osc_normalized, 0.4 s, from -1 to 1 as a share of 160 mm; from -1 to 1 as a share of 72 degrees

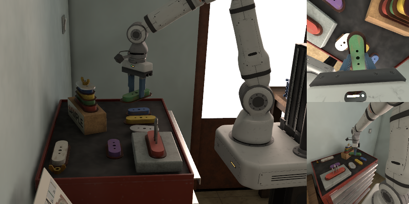R 475 -133 1096, 0 -1 -100, 63 -78 1, 40. Base. Camera 691 1249 1568, -19 -92 -34, -98 19 3

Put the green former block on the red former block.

[-0.061, 0.567, 0.135, -0.001, 0.002, 0.237, 0.48, 0.000, 0.000, 0.000]
